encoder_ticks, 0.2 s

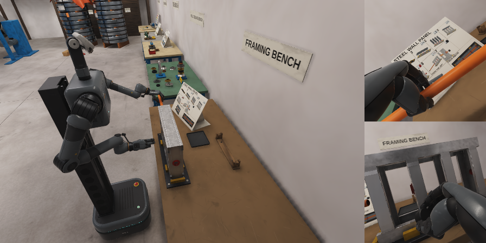R joints -36 19 -51 115 71 43 -23, 341 -20 102, 74 50 -44, 66 -63 40, 24, tips 17 25 123, 25 66 125, 6 66 124, -14 43 57. L joints -24 68 -12 103 1 -6 64, 504 452 157, 37 -4 -93, -92 7 -37, 18, tips 16 -28 123, 25 -62 125, 6 -63 124, -14 -62 121. Torso joints 739. Base. Camera 309 -1075 984, 21 79 -57, 96 -27 -3
1639,2259,1473,3351,2855,2532,1783,24,17,25,123,25,66,125,6,66,124,-14,43,57,1778,2825,1911,3216,2055,1983,2773,18,16,-28,123,25,-62,125,6,-63,124,-14,-62,121,739,0,0,2048

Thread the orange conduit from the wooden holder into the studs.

1639,2260,1473,3352,2855,2532,1784,9,20,55,112,24,48,119,6,51,117,-14,43,57,1770,2820,1916,3235,2048,1968,2773,3,22,-68,104,23,-37,114,6,-50,118,-13,-56,119,739,0,0,2048
